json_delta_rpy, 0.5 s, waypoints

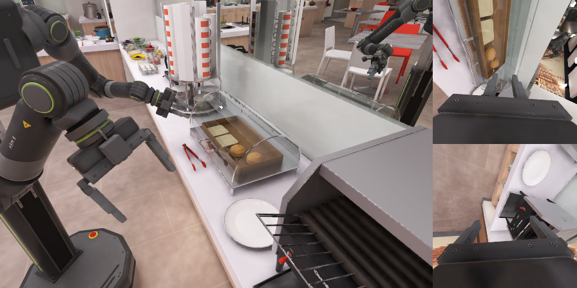R 661 -110 1148, 48 11 -87, 29 92 27, 110. L 456 448 1011, 83 34 -44, 34 32 88, 30. Camera 895 -358 1454, -30 78 -55, 93 36 -1

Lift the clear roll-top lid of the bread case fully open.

{"right": {"position": {"x": -0.3, "y": -0.5, "z": -122.1}}, "left": {"position": {"x": -0.4, "y": 0.2, "z": -121.7}}}
